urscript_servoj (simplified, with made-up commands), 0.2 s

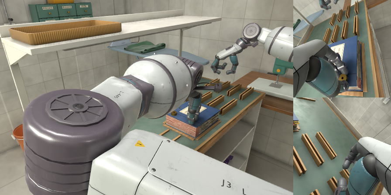R joints 128 51 -78 62 104 -71 -33, 928 -432 126, 1 0 -100, 75 66 0, 14, tips 24 34 133, 26 82 135, 9 54 93. L joints 144 39 -104 108 91 -49 19, 735 -8 87, 1 1 -100, -61 80 0, 13, tips 22 -41 153, 34 -75 155, 8 -74 154. Torso joints 285. Base. Camera 236 527 519, 76 -49 -43, -55 -83 -2
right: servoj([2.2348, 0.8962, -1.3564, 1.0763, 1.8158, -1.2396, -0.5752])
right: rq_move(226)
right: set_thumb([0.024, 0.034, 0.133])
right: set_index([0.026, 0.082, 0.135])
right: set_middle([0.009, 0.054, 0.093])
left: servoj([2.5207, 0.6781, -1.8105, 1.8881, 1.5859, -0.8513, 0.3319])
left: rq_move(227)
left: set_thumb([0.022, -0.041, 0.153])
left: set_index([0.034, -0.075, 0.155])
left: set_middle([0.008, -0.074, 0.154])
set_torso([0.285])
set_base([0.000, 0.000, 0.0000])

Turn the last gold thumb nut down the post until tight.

right: servoj([2.2361, 0.8957, -1.3559, 1.0744, 1.8164, -1.2412, -0.5760])
right: set_thumb([0.025, 0.034, 0.133])
left: servoj([2.4068, 0.6794, -1.6791, 1.7921, 1.8156, -0.9189, -0.1492])
left: rq_move(255)
left: set_thumb([0.023, -0.056, 0.149])
left: set_index([0.032, -0.065, 0.152])
left: set_middle([0.008, -0.069, 0.151])
set_torso([0.284])
